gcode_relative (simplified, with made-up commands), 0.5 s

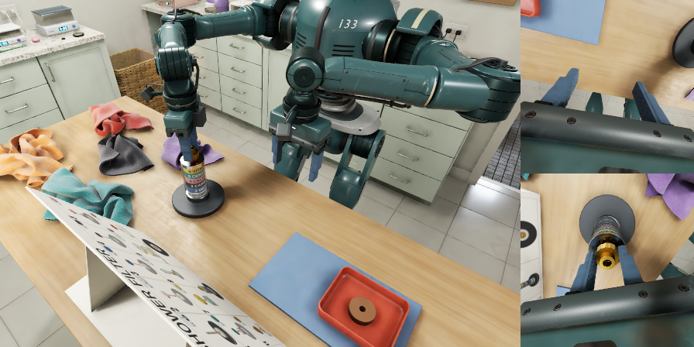R 543 -91 164, -1 2 -100, -86 -51 0, 32. L 463 149 191, 1 -1 -100, 0 -100 1, 80. Base. Camera 918 413 610, -60 -47 -65, -62 78 1

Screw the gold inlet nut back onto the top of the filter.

T1 G91 G1 X0.0 Y-0.2 Z-0.4 A-0.7 B0.5 C-63.5 S22.8
